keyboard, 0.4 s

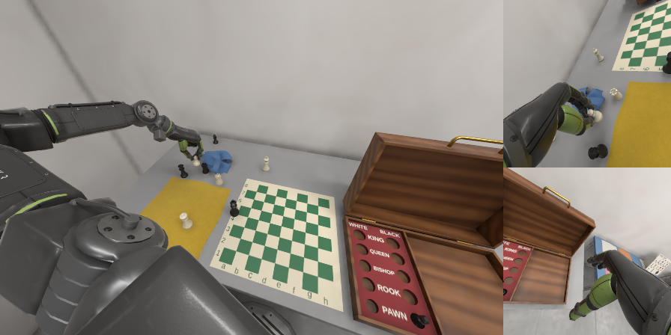R 551 188 -10, 0 100 0, 60 0 80, 96, tips 15 -12 123, 21 106 124, 4 106 125, -13 107 122, -28 104 102. L -221 415 505, 0 100 0, -84 0 -54, 3, tips 15 -36 124, 24 -59 126, 6 -48 124, -10 -43 56, -22 -42 51. Base. Head 37 43. Camera 539, 0 68 73, 100 0 0

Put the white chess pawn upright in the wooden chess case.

R> w1 L> d82 f1 s19 e4 x3
